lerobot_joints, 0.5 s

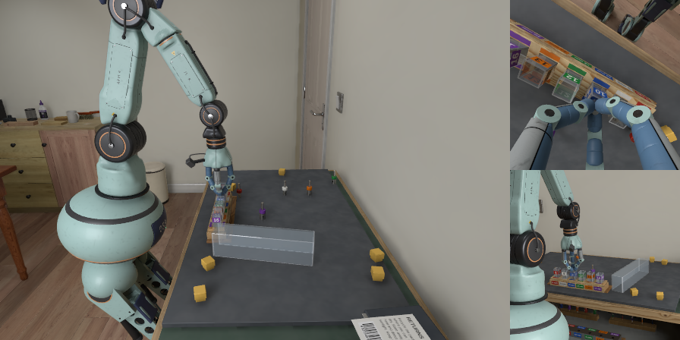R joints 4 1 142 1 28 -95, 274 -20 99, 2 0 -100, -1 100 0, 3, tips 0 -8 146, 8 4 146, -9 5 146. Torso joints 274. Base. Camera 392 -961 529, 0 93 -36, 100 0 -2
{"j1.pos": 4.0, "j2.pos": 0.7, "j3.pos": 142.1, "j4.pos": 0.9, "j5.pos": 28.0, "j6.pos": -95.1, "grip.pos": 2, "thumb_x.pos": 0.0, "thumb_y.pos": -8.5, "thumb_z.pos": 145.7, "index_x.pos": 7.6, "index_y.pos": 4.1, "index_z.pos": 146.1, "middle_x.pos": -9.4, "middle_y.pos": 5.1, "middle_z.pos": 146.1, "t1.pos": 273.8, "forward.pos": 0.0, "left.pos": 0.0, "turn_left.pos": 0.0}

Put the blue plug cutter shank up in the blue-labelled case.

{"j1.pos": 3.7, "j2.pos": -0.4, "j3.pos": 141.5, "j4.pos": 0.8, "j5.pos": 29.8, "j6.pos": -94.6, "grip.pos": 8, "thumb_x.pos": 0.0, "thumb_y.pos": -12.3, "thumb_z.pos": 146.1, "index_x.pos": 11.2, "index_y.pos": 6.4, "index_z.pos": 146.4, "middle_x.pos": -13.1, "middle_y.pos": 7.5, "middle_z.pos": 146.5, "t1.pos": 273.8, "forward.pos": 0.0, "left.pos": 0.0, "turn_left.pos": 0.0}
